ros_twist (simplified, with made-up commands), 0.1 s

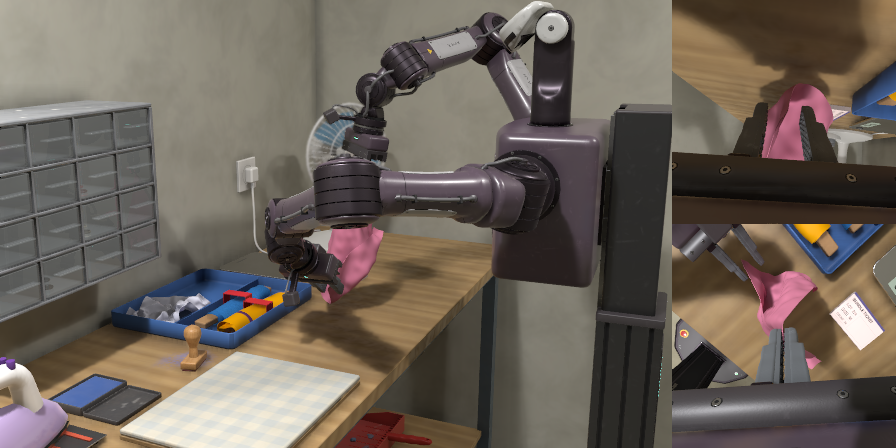R 442 -20 1086, 17 8 -98, 76 -65 7, 2. L 463 72 899, -10 -76 -64, 100 -7 -6, 29. Base. Camera -156 1450 1405, 39 -89 -24, -92 -40 -1

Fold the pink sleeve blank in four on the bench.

right_twist: {linear: {x: 0.000, y: 0.000, z: 0.000}, angular: {x: 0.00, y: 0.00, z: 0.00}}
right_gripper: {position: 0.000}
left_twist: {linear: {x: 0.000, y: 0.000, z: 0.000}, angular: {x: 0.00, y: 0.00, z: 0.00}}
left_gripper: {position: 0.025}
cmd_vel: {linear: {x: 0.000, y: 0.000}, angular: {z: 0.00}}
